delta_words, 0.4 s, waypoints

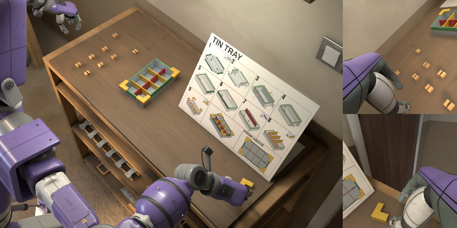R 190 1107 544, 27 85 45, 85 0 -52, 19, tips 15 23 125, 15 71 125, 6 43 74, -10 40 66. L -389 1036 1175, 0 100 0, -91 0 -42, 14, tips 15 -26 124, 15 -68 126, 6 -43 74, -10 -40 66. Base. Camera 1184, -1 80 60, 100 1 0

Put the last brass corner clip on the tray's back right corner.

R right 15 down 24 away 23 cw 1 close 3t500504500i500498500m500500500r500500500 L right 0 tipaway 0t500500500i500500500m500500499r500500500 B500500500
